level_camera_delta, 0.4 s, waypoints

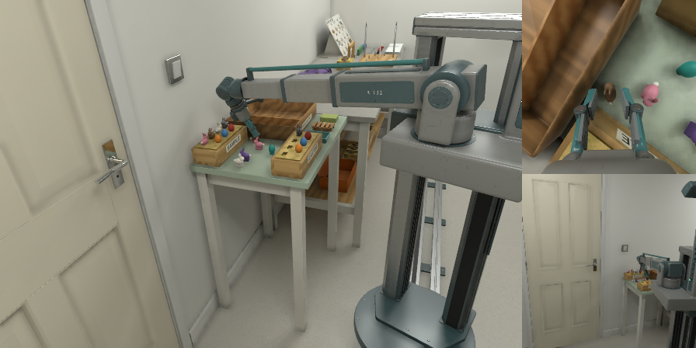R -75 622 1486, 38 90 23, 22 15 -96, 39. Base. Camera 680, -4 49 87, 100 7 0

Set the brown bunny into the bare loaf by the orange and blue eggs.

R505525503500500500461 B500500500
